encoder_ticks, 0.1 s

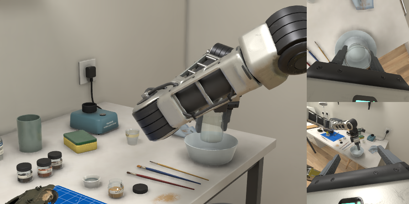R joints 19 36 -8 130 95 -66 131, 374 -72 292, 22 95 -23, 94 -14 32, 110. L joints 37 46 -41 113 45 -94 46, 462 236 87, 32 1 -95, 3 -100 0, 60. Torso joints 375. Camera -678 578 496, 95 -15 -28, -16 -99 0
2259,2453,1961,3527,3124,1293,3540,110,2466,2567,1579,3329,2565,979,2575,60,375

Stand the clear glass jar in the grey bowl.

2259,2453,1960,3527,3123,1293,3540,110,2451,2567,1573,3320,2551,1000,2573,50,375
